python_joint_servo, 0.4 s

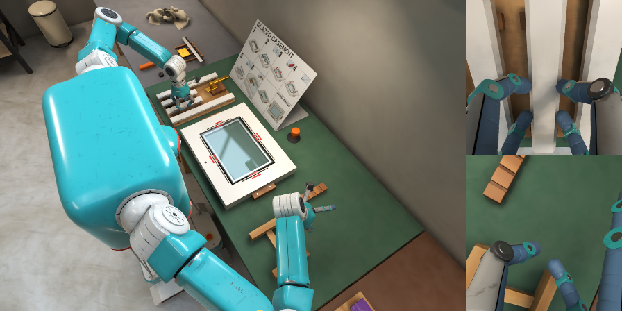R joints 40 75 -53 126 -133 73 -14, 442 -348 119, 47 -7 -88, -19 -98 -2, 16, tips 0 -14 123, 90 0 114, 0 15 123, -95 0 110. L joints 27 83 -57 127 -115 68 11, 291 384 29, 1 0 -100, 74 -68 1, 39, tips 0 26 122, 27 0 122, 0 -27 123, -27 0 123. Torso joints 535. Base. Camera 92 -493 967, 25 47 -85, 89 -46 1
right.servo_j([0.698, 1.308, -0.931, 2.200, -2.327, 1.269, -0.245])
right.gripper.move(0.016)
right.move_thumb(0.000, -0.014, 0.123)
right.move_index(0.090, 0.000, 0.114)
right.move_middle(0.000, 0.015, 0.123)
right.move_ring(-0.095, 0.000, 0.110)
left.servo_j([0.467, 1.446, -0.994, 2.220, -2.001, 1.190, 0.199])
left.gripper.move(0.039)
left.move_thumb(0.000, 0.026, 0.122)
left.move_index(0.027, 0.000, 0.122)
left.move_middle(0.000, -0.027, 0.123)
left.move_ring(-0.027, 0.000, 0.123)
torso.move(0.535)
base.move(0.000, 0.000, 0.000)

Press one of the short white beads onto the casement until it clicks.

right.servo_j([0.699, 1.307, -0.931, 2.199, -2.327, 1.269, -0.246])
right.gripper.move(0.015)
right.move_index(0.094, 0.000, 0.110)
right.move_ring(-0.096, 0.000, 0.109)
left.servo_j([0.622, 1.314, -0.958, 2.310, -1.948, 1.415, 0.371])
left.gripper.move(0.025)
left.move_thumb(0.000, 0.002, 0.109)
left.move_index(-0.009, 0.000, 0.100)
left.move_middle(0.000, 0.009, 0.101)
left.move_ring(0.010, 0.000, 0.099)
